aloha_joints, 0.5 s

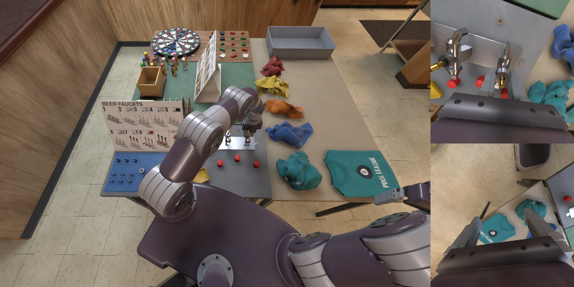R joints 43 25 -5 119 0 41 -43, 323 -434 360, 0 0 -100, 0 100 0, 94. L joints -12 64 25 51 0 40 -139, 555 84 111, 0 0 -100, 49 -87 0, 29. Torso joints 915. Base. Head 25 60. Camera 4 27 918, 45 21 -87, 42 -91 0
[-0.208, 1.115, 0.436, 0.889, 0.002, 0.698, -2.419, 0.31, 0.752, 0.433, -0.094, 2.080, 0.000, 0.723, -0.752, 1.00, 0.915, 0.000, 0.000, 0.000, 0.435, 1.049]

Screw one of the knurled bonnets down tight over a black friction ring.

[-0.211, 1.108, 0.442, 0.896, -0.005, 0.686, -2.412, 0.48, 0.752, 0.433, -0.094, 2.080, 0.000, 0.723, -0.752, 1.00, 0.915, 0.000, 0.000, 0.000, 0.435, 1.048]
